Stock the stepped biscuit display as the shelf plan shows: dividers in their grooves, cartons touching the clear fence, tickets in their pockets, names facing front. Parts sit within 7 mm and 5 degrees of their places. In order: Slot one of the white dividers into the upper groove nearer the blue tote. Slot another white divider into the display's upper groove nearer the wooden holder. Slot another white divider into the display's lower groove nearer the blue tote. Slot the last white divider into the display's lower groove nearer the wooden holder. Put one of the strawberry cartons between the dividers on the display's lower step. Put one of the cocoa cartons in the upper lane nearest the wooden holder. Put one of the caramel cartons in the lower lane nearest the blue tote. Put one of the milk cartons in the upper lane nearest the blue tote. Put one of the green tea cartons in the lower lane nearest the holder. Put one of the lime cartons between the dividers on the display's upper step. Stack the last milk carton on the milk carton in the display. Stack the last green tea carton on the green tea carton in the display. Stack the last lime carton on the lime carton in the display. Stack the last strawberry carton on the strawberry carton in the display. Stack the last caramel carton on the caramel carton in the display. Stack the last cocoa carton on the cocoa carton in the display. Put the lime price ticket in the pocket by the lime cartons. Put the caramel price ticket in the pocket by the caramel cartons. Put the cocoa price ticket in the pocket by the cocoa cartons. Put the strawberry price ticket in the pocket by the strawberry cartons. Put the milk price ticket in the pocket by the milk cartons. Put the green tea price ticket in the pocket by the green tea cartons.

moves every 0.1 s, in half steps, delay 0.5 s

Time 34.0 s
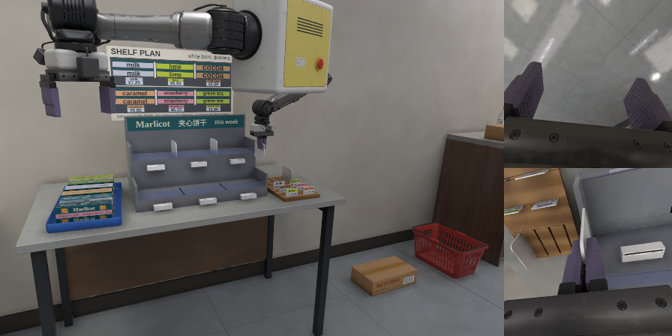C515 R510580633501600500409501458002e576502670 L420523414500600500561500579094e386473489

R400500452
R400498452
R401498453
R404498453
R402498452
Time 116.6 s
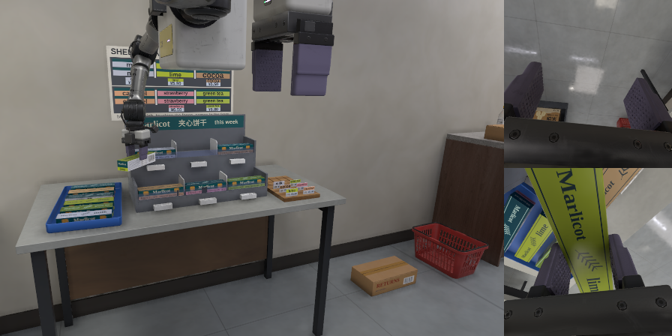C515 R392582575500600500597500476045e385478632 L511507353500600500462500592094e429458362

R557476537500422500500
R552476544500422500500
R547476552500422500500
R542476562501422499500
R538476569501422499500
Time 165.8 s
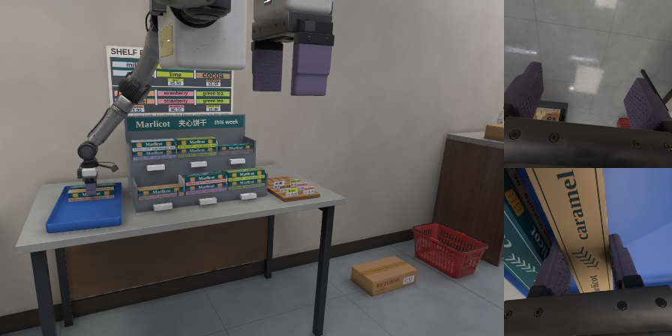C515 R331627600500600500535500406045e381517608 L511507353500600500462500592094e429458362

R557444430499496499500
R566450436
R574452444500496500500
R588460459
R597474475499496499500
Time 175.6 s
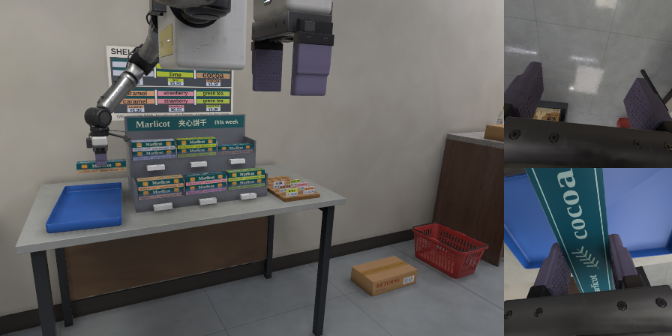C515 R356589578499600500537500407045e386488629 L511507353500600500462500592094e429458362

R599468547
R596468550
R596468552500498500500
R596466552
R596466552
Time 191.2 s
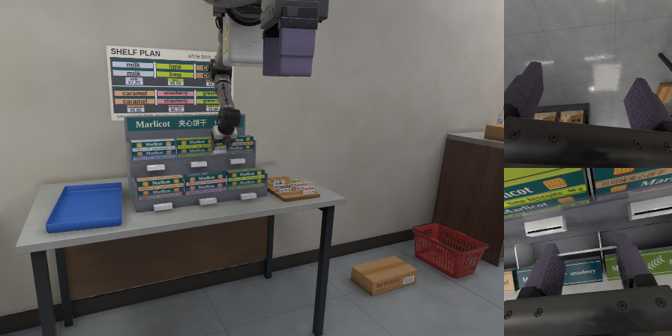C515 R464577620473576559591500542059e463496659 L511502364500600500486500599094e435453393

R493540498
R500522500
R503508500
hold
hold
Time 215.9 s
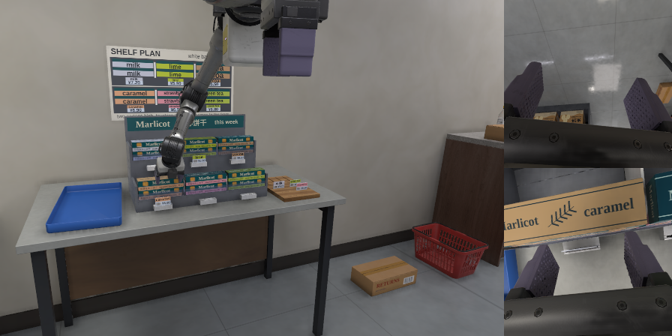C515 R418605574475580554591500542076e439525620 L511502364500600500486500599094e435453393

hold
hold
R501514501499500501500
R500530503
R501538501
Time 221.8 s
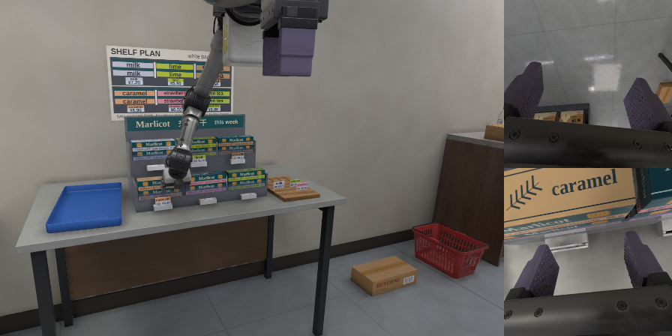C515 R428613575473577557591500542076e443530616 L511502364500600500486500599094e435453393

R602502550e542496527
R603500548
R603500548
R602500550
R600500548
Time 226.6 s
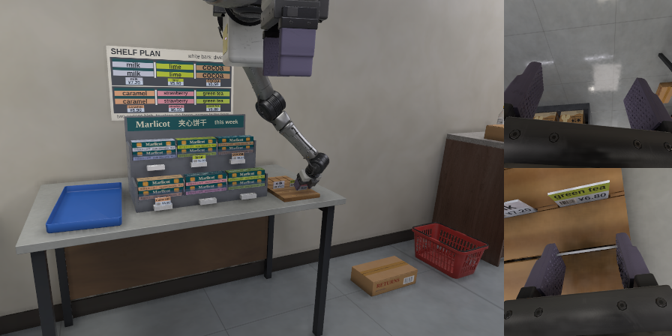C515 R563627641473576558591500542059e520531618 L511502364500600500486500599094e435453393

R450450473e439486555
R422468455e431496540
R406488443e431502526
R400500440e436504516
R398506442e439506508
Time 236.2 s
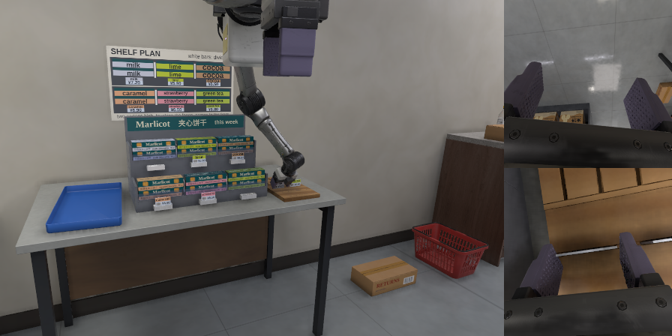C515 R536626645473576559591500542062e499528634 L511502364500600500486500599094e435453393

R499462501e481482526
R494436503e470468542
R486416502e466454554
R473406506e460442562
R455406507
R436414502
R422426496
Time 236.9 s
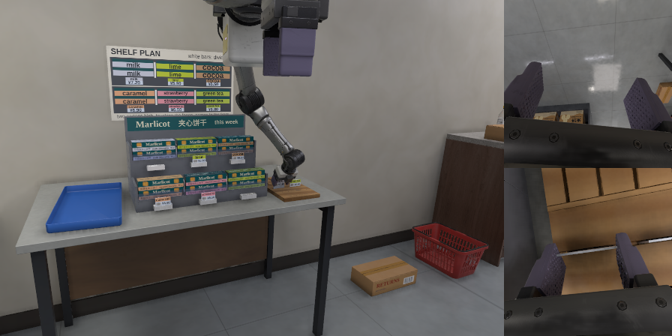C515 R536622645473576559591500542059e497526636 L511502364500600500486500599094e435453393

R411444487
R403458481
R397468476
R396474474e456462517
R398478470e459470511
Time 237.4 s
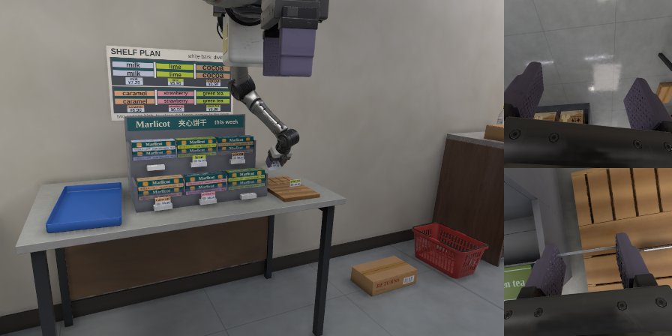C515 R527599645473576559591499542059e487511652 L511502364500600500486500599094e435453393

R398480464e463474507
R401480462
R401480459
R402480457
R402480455
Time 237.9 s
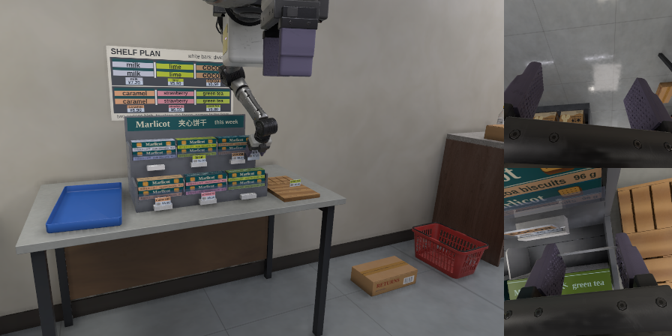C515 R502588641473576559591500542059e475498660 L511503364500600500486500599094e435453393

R404482453
R404482453
R402484455e459508486
R401484459e457508483
R399484460e458508482
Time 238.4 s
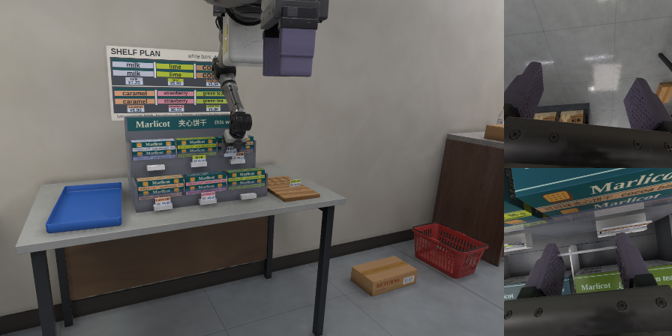C515 R475582631473576559591500542059e466493661 L511503364500600500486500599094e435453393

R401484459499500501500e462510480
R399486460e457510477
R399488460
R399488460
R399492460
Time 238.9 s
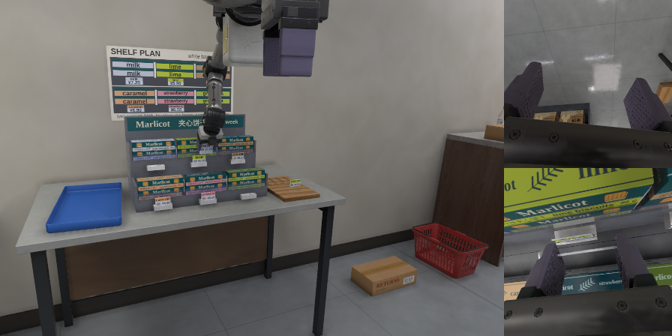C515 R449578619473576559591500542059e457495658 L511503364500600500486500599094e435453393

R402500463
R409512468
R431532477
R458550487
R482550495
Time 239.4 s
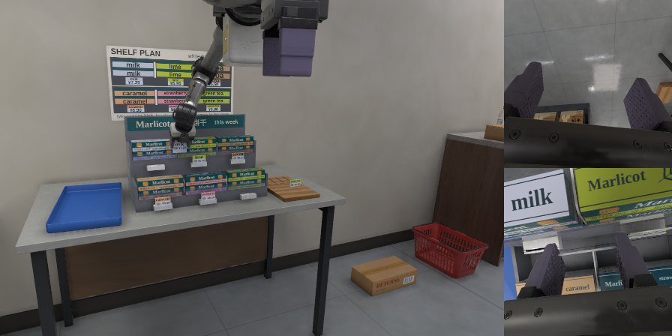C515 R422574609473576558591500542059e445498651 L511502364500600500486500599094e435453393

R496540498
R501522501
hold
R500500500
hold
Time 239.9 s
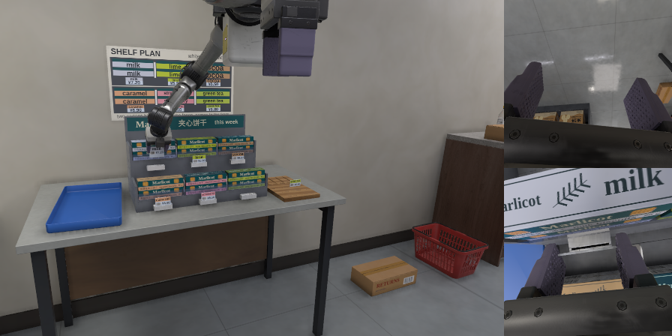C515 R402580602473576559591500542059e436504642 L511502364500600500486500599094e435453393

hold
hold
R498502504
R497508506
R497512506
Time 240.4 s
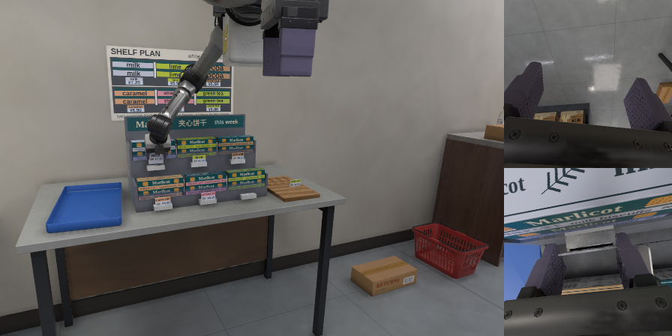C515 R401585602473576558591501542059e436506640 L511502364500600500486500599094e435453393

R499514501
R500514500
R500514500
R500514500e495502494
R500514500
R500508500
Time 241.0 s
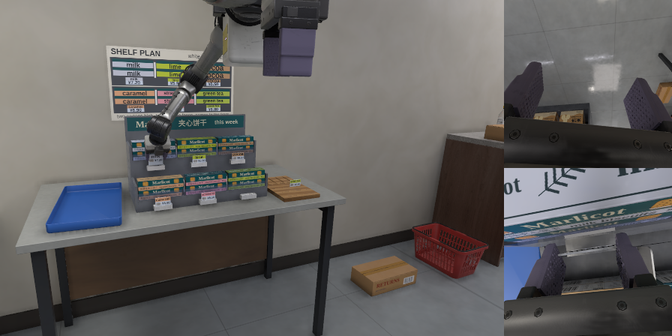C515 R401587603473576558591501542059e436506639 L511502364500600500486500599094e435453393

hold
hold
R500500500500500500517
hold
hold
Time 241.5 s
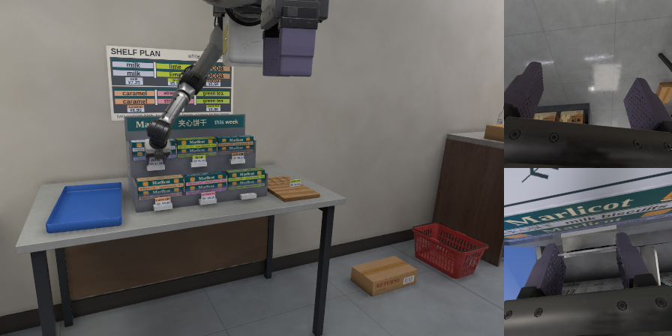C515 R400591602473576558591500542059e436508638 L511502364500600500486500599094e435453393

hold
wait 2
R500496500
R500472500
R503448500
R521442505
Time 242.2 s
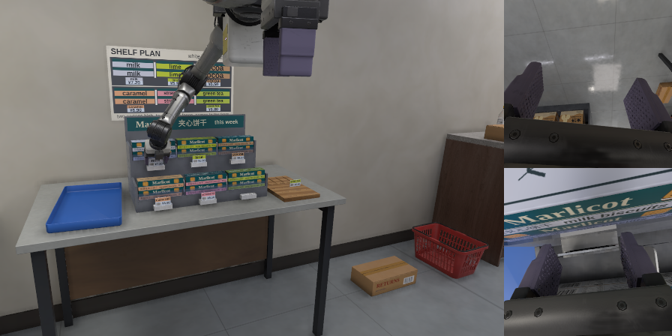C515 R401591602473576558591500542073e436508638 L511502364500600500486500599094e435453393

R546456511
R576482522
R595506534
R605520541
R605524541
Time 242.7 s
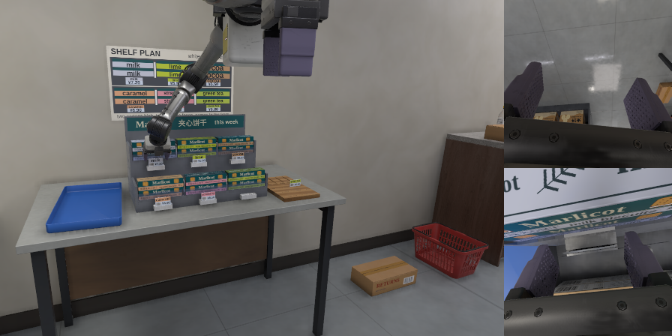C515 R401585602472576558591501542076e436505640 L511502364500600500486500599094e435453393

R606522540e542492527
R606518540e539490524
R608514539
R608512536
R608512536
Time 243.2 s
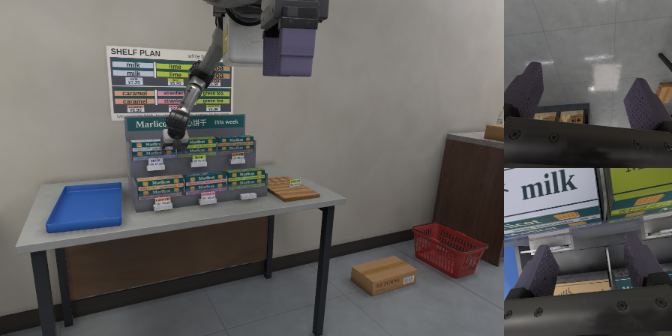C515 R420582609472576558591501542076e445501649 L511502364500600500486500599094e435453393

R605512539
R606512540
R608514541
R606514540e531506504
R608514539
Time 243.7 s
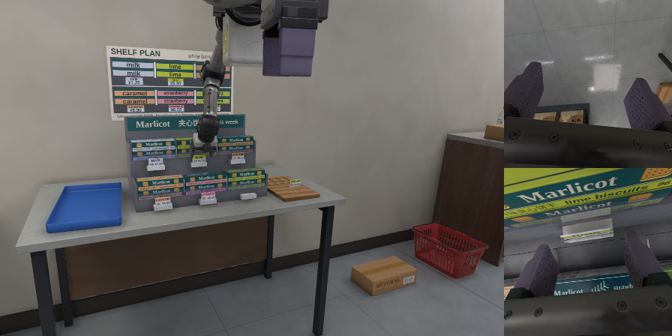C515 R449586619472576558591501542076e457499655 L511502364500600500486500599094e435453393

R606514537
R609514537
R608514536
R606514534
R608514536e540526487
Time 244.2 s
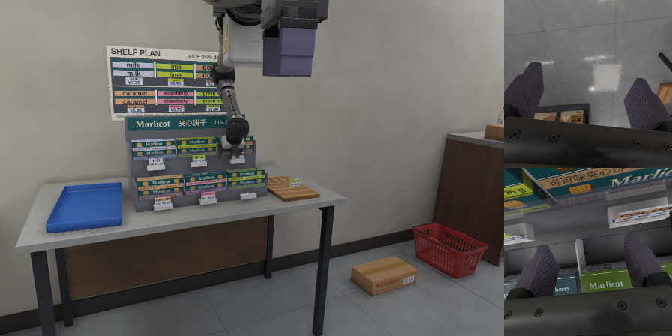C515 R477589629472576558591501542076e467499658 L511503364500600500486500599094e435453393

R608516536e542528483
R605518536e547530480
R606520534e553532478
R606524534e557534473
R605530533e562536467
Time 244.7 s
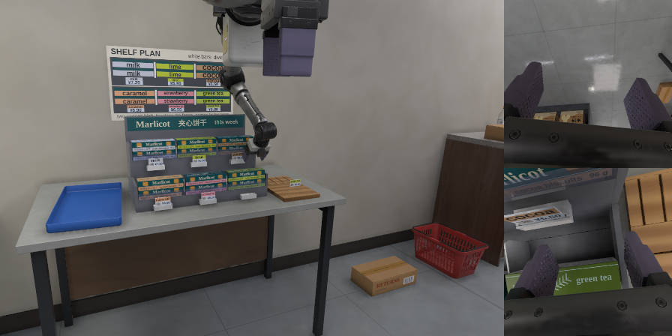C515 R506593638472576558591501542076e478504657 L511502364500600500486500599094e435453393

R601538531
R594548530
R573562522
R549570514
R522562506
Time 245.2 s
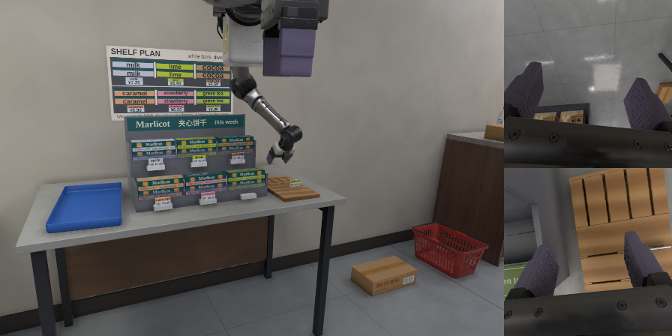C515 R534598648472576558591501542076e491512651 L511503364500600500486500599094e435453393

R507544502
R497524500
R497510500
hold
hold
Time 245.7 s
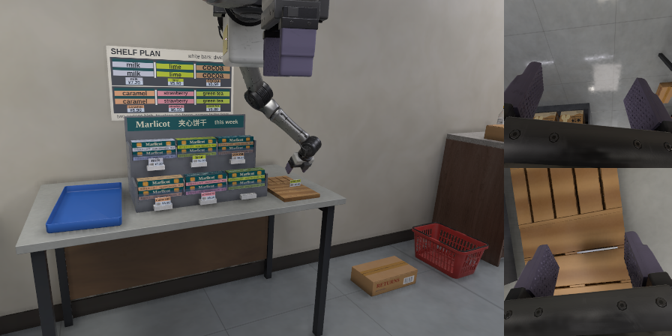C515 R556613654472576558590501543076e509523637 L511502364500600500486500599094e435453393

R499516499500500497500
R500532500
R500538497
R501534499
R500520500
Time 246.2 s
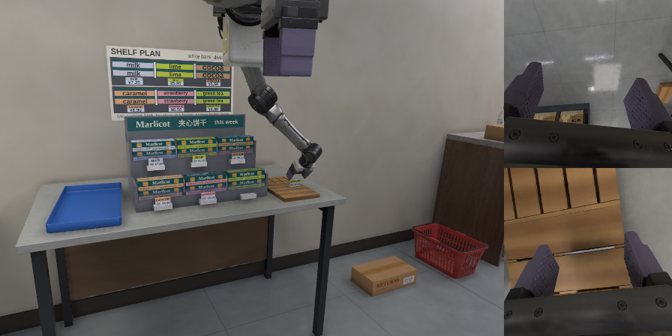C515 R557619655472576558591501542076e512525632 L511502364500600500486500599094e435453393

hold
R500500500
hold
R500500500500500500479
R500500500
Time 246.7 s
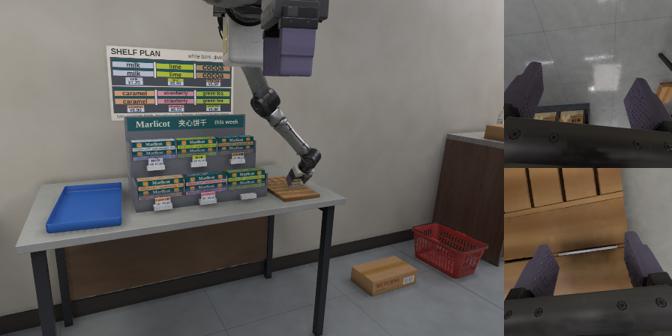C515 R557626654473577558591500542076e516529626 L511502364500600500486500599094e435453393

hold
hold
hold
hold
R500496500
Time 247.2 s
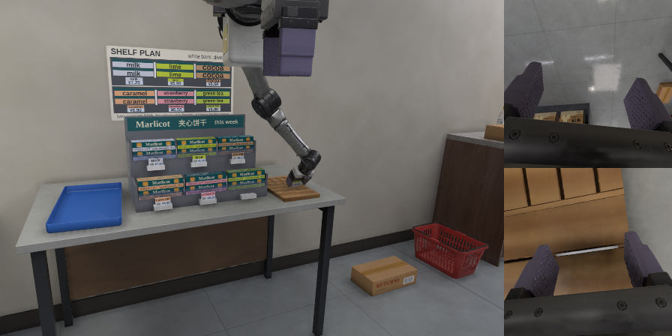C515 R557627654473577558591499542075e516529625 L511502364500600500486500599094e435453393

R500482500500500500495
R499464499
R492448488e462480547
R481438474e452476551
R465446451e448480544
R450458429
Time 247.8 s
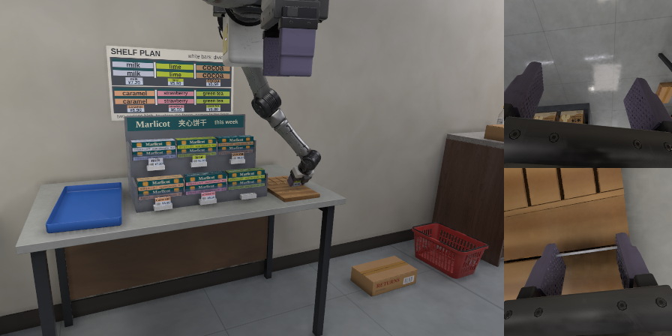C515 R557626654473577558591499542059e516529625 L511502364500600500486500599094e435453393

R440470416
R436478415
R430486417
R426488421
R417490430e453510497
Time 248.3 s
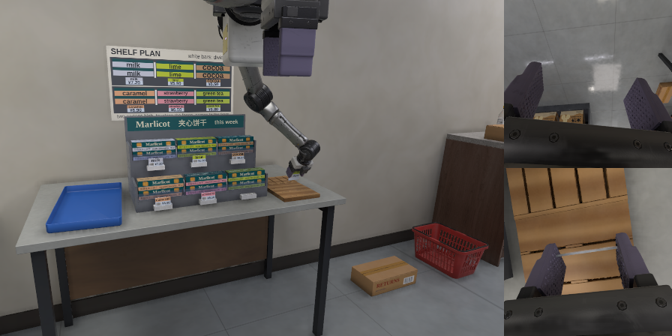C515 R553613649474577558591499542059e506524637 L511503364500600500486500599094e435453393

R411492438e448508497
R407496448
R404498453
R404506459
R409516465
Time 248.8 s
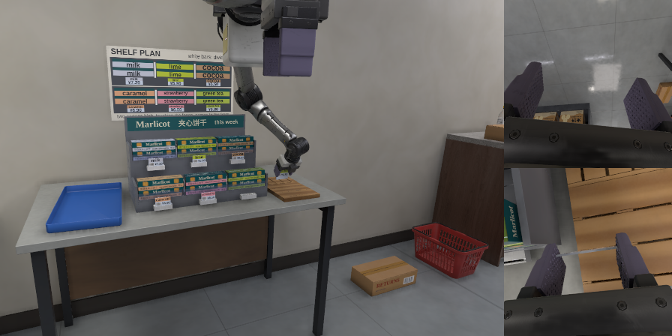C515 R536607627474577559591499542059e495524640 L511502364500600500486500599094e435453393

R433536475
R458550487e480520475
R482550495
R494538497
R503520500
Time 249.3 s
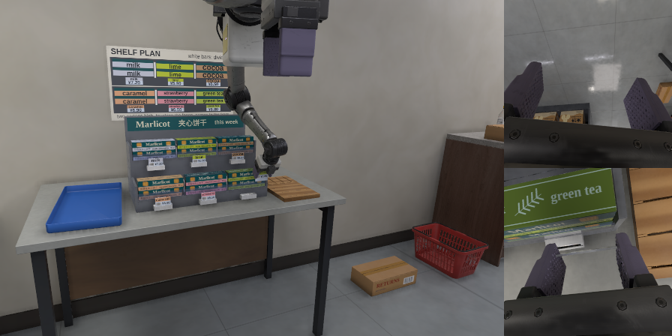C515 R511606614474577559591499542059e482525640 L511503364500600500486500599094e435453393

hold
hold
hold
R497500503
R497500506
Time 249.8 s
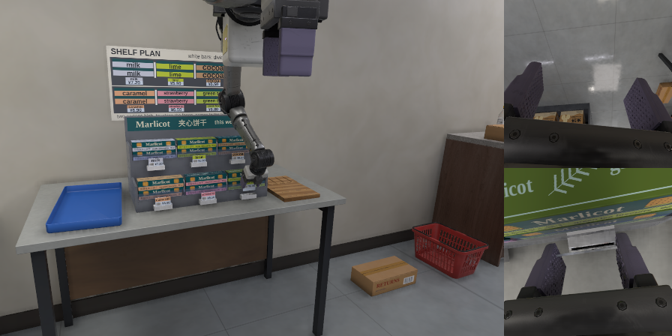C515 R500617610473577559591500542059e478529635 L511502364500600500486500599094e435453393

R498504504
R500510500
R501514499
R500514500
R499514501
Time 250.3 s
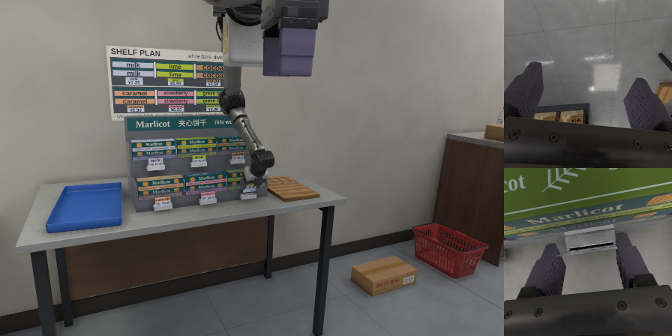C515 R500618611473577558591499542059e478529634 L511502364500600500486500599094e435453393

R500514500
hold
hold
hold
R500500497499500499535
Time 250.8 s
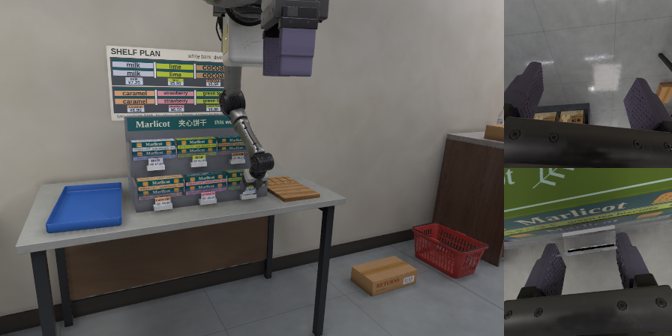C515 R500621611473577558591499542059e478530633 L511502364500600500486500599094e435453393

hold
hold
hold
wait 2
R500500500
hold
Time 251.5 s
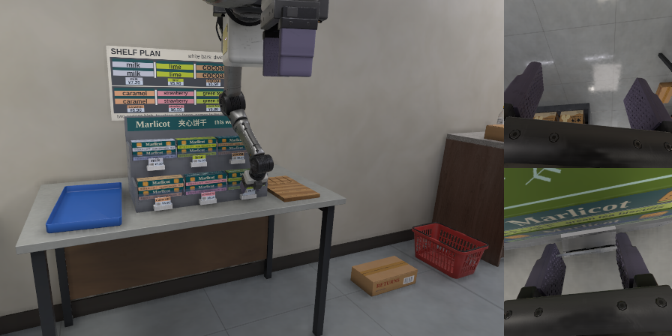C515 R500622611474577559591499542060e479530633 L511503364500600500486500599094e435453393

R500496500
R500478500
R501456499
R505434490
R512422478e494482520
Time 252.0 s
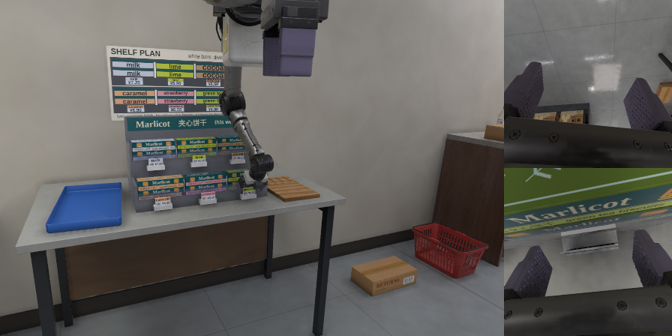C515 R500622611474577558591499542094e479530633 L511502364500600500486500599094e435453393

R521426458
R527434441
R530446439
R527458444
R520470460
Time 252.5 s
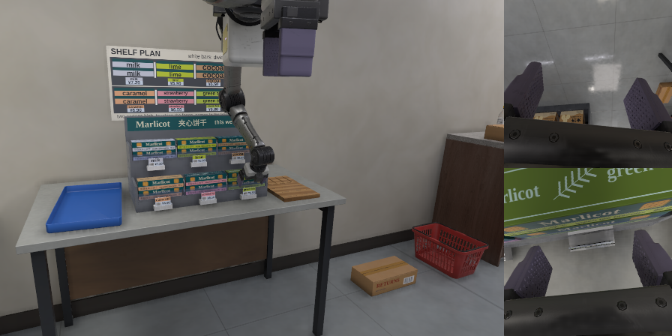C515 R501611609474577558591499542094e478527637 L511503364500600500486500599094e435453393

R514480471
R506490486
hold
hold
hold
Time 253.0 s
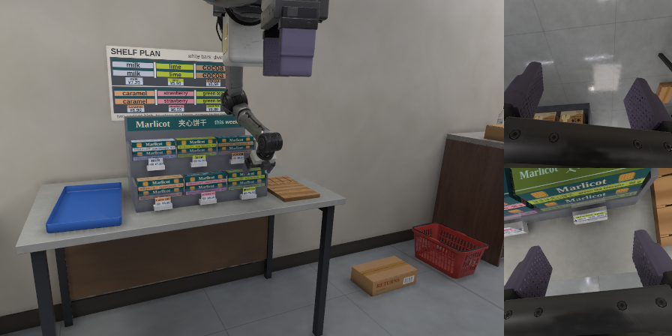C515 R507597596474577558591499542094e481529634 L511503364500600500486500599094e435453393

hold
hold
hold
hold
hold
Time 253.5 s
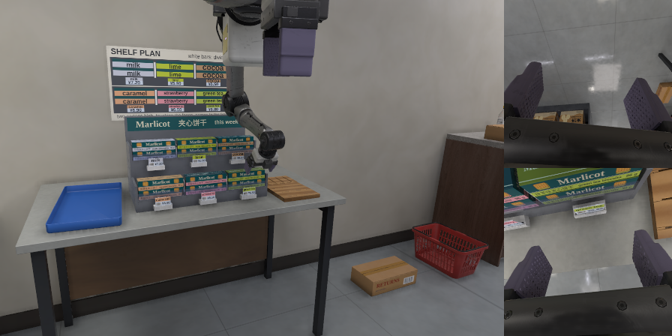C515 R509595593474577558591499542094e482531632 L511502364500600500486500599094e435453393

hold
hold
hold
hold
hold
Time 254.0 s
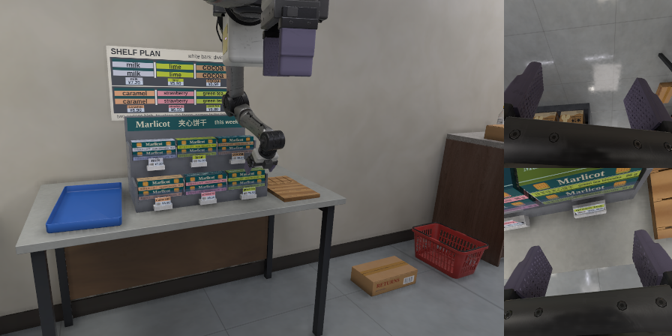C515 R509595593474577558591499542094e482531632 L511502364500600500486500599094e435453393

done
